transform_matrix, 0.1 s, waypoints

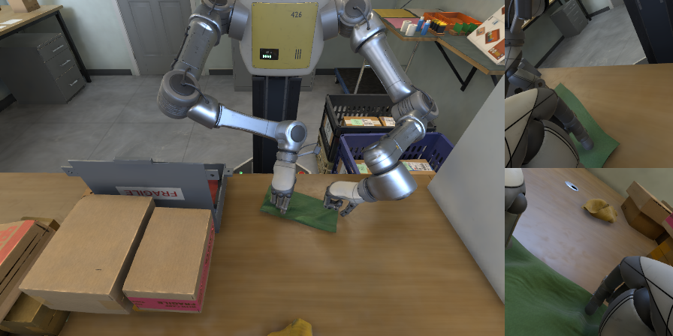R 573 10 16, 2 -1 -100, 97 -24 3, 29, tips 13 17 133, 17 77 134, 7 47 77, -11 44 69. L 586 174 17, 0 0 -100, 56 83 0, 16, tips 15 -28 134, 16 -73 135, 7 -47 81, -11 -43 71. Base. Camera 1099 -71 682, -72 -3 -69, -3 100 -1
right matrix: 0.242 0.970 0.025 0.573 0.970 -0.242 -0.006 0.010 0.000 0.026 -1.000 0.016; gripper: 0.029; thumb: 0.013 0.017 0.133; index: 0.017 0.077 0.134; middle: 0.007 0.047 0.077; ring: -0.011 0.044 0.069
left matrix: -0.832 0.555 0.001 0.586 0.555 0.832 0.003 0.174 0.001 0.003 -1.000 0.017; gripper: 0.016; thumb: 0.015 -0.028 0.134; index: 0.016 -0.073 0.135; middle: 0.007 -0.047 0.081; ring: -0.011 -0.043 0.071
base: 0.000 0.000 0.000

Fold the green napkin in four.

right matrix: 0.237 0.971 0.030 0.573 0.971 -0.237 -0.006 0.009 0.001 0.030 -1.000 0.012; gripper: 0.020; thumb: 0.013 0.020 0.133; index: 0.017 0.080 0.135
left matrix: -0.841 0.541 0.002 0.587 0.541 0.841 0.004 0.173 0.000 0.005 -1.000 0.017; thumb: 0.015 -0.029 0.134; middle: 0.007 -0.047 0.080; ring: -0.011 -0.043 0.070
